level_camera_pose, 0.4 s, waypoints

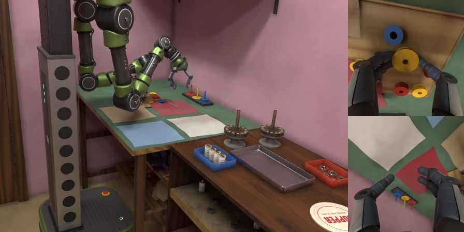R 65 462 1715, 17 98 12, -97 15 17, 49, tips 0 -34 145, 12 33 146, -12 33 146. L -168 622 1988, 0 100 0, -44 0 90, 50, tips 0 34 145, 12 -33 146, -12 -33 147. Base. Camera 1445, 2 35 94, 100 -6 0
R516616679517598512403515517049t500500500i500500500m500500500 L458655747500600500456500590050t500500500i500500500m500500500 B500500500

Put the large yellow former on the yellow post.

R516616679517598512403515517050i500501500m500501500 L458654747500600500458500591033t500486497i500511498m500511498
